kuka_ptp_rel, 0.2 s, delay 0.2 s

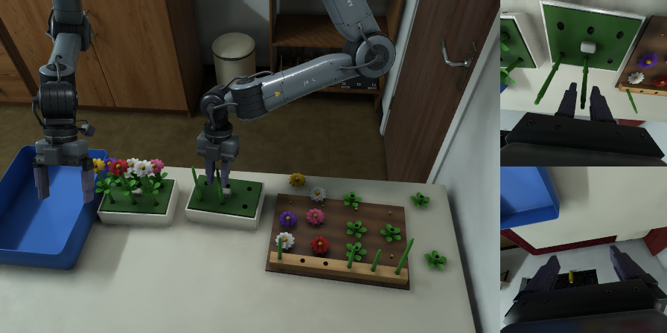R joints -13 19 -13 121 -8 -71 29, 450 -219 1041, 57 0 -82, 0 100 0, 94. L joints 14 37 -69 115 -28 -74 94, 295 85 935, 34 -5 -94, 14 99 0, 27. Torso joints 639. Base. Camera 964 294 1787, -64 -12 -76, -12 99 -5

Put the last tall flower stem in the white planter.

R: PTP_REL {A1 0.03, A2 -0.06, A3 0.08, A4 -0.02, A5 -0.08, A6 -0.01, A7 -0.03}
L: PTP_REL {A1 -0.54, A2 2.11, A3 -2.37, A4 4.49, A5 2.26, A6 -2.88, A7 1.23}
